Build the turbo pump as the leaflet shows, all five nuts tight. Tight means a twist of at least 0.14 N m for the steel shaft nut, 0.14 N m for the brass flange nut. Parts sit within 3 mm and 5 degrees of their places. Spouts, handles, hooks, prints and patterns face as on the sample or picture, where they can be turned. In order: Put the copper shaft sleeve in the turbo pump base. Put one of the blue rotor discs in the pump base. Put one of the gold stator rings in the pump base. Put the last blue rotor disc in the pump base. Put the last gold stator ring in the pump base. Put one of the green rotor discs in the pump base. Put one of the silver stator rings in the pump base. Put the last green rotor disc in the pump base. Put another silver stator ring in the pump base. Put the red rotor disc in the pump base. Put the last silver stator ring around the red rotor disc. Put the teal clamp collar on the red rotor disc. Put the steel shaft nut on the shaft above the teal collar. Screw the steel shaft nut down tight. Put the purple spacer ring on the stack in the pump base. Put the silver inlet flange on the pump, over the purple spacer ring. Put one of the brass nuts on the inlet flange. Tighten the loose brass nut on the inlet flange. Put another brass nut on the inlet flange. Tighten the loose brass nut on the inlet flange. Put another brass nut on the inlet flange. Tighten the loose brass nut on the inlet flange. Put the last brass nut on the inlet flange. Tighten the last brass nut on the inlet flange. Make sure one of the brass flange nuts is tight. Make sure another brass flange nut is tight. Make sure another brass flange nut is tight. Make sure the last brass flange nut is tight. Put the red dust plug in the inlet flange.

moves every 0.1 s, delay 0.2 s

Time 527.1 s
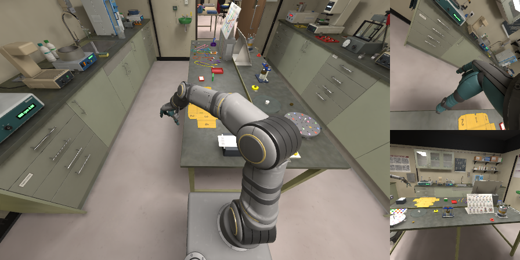C550 R471612365499600501413498549060t513490603i513589604m505536562e537549289 E500550

B500534500
B500527500
B500521500
B500514500
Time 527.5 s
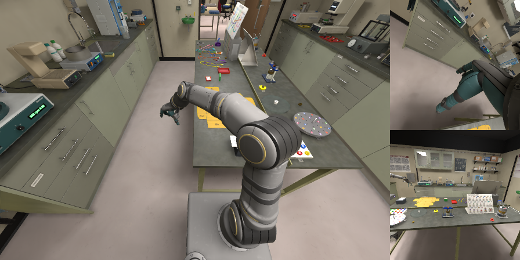C550 R471612365499600501413498549060t513490603i513589604m505536562e537549289 E500550

B500507500
B500504498
B500506492
B500512485
